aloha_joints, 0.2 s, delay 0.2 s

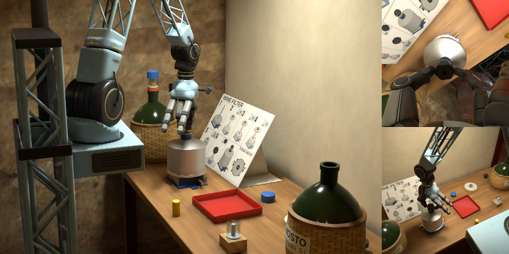R joints -44 20 -6 127 4 32 166, 447 314 225, 0 1 -100, -67 -75 -1, 43, tips 0 -36 176, 30 125 157, 0 30 178, -30 124 157. Torso joints 491. Camera -205 -1573 774, 32 91 -27, 94 -34 0
[-0.767, 0.347, -0.103, 2.224, 0.078, 0.566, 2.906, 0.28, 0.000, -0.036, 0.176, 0.030, 0.125, 0.157, 0.000, 0.030, 0.178, -0.030, 0.124, 0.157, 0.491]

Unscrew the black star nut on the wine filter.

[-0.671, 0.346, 0.008, 2.222, 0.005, 0.567, 2.483, 0.17, 0.000, -0.024, 0.173, 0.030, 0.114, 0.165, 0.000, 0.016, 0.173, -0.030, 0.114, 0.165, 0.491]
